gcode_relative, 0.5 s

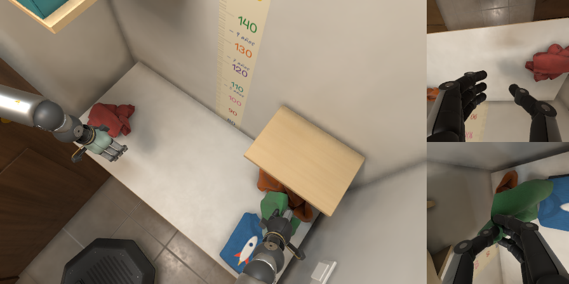R 838 -321 270, 64 12 -76, -75 -12 -65, 1, tips 0 -6 143, 23 2 144, 0 13 148, -23 4 144. L 570 245 263, 24 -3 -97, -1 100 -4, 40, tips 0 29 145, 23 -28 147, 0 -28 146, -23 -28 147. Base. Camera 605 -231 1176, 24 26 -94, 74 -67 1

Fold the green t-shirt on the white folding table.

T1 G91 G1 X0.1 Y0.1 Z-27.2 A0.0 B0.0 C0.0 S0.0
T2 G91 G1 X0.0 Y0.0 Z0.0 A0.0 B0.0 C0.0 S39.6
